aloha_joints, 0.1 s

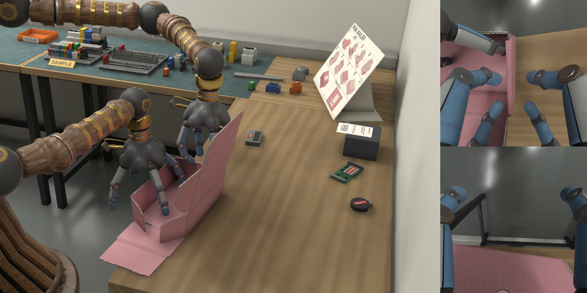R joints 25 70 -91 102 65 -92 28, 638 13 860, 9 0 -100, 66 75 6, 195, tips 0 -109 179, 109 0 179, 0 110 179, -110 1 178. L joints 31 85 -91 82 89 -84 -2, 776 112 950, -1 -10 -100, -60 79 -8, 63, tips 0 43 177, 39 -1 178, 1 -40 178, -41 1 177. Torso joints 313. Base. Camera 1182 -1114 1707, -25 84 -49, 96 30 2
[0.546, 1.481, -1.588, 1.439, 1.548, -1.465, -0.034, 0.32, 0.000, 0.043, 0.177, 0.039, -0.001, 0.178, 0.001, -0.040, 0.178, -0.041, 0.001, 0.177, 0.438, 1.214, -1.587, 1.788, 1.132, -1.606, 0.494, 1.00, 0.000, -0.109, 0.179, 0.109, 0.000, 0.179, 0.000, 0.110, 0.179, -0.110, 0.001, 0.178, 0.313, 0.000, 0.000, 0.000]

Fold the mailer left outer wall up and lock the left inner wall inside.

[0.578, 1.467, -1.567, 1.428, 1.565, -1.465, -0.080, 0.34, 0.000, 0.043, 0.179, 0.043, 0.000, 0.179, 0.000, -0.044, 0.179, -0.043, 0.000, 0.178, 0.427, 1.213, -1.584, 1.758, 1.162, -1.610, 0.461, 1.00, 0.000, -0.109, 0.179, 0.109, 0.000, 0.179, 0.004, 0.110, 0.179, -0.104, 0.003, 0.180, 0.312, 0.000, 0.000, 0.001]
